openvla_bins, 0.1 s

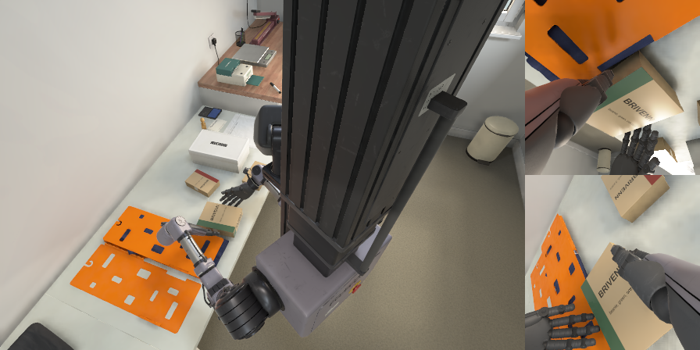R -157 143 1380, -50 76 -41, -54 9 84, 29, tips 55 104 74, 30 143 97, 5 153 102, -20 145 98, -45 123 84. L -258 181 1330, 43 -65 62, -34 -76 -56, 28, tips 55 -104 74, 30 -140 101, 5 -153 102, -20 -145 97, -44 -123 85. Base. Camera 1259, -4 -64 -76

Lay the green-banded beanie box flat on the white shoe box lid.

128 131 128 128 128 128 78 128 128 128 128 128 128 128 128 128 128 128 128 128 128 128 129 127 131 128 128 128 74 128 128 128 128 128 128 128 128 128 128 128 128 128 128 128 128 128 128
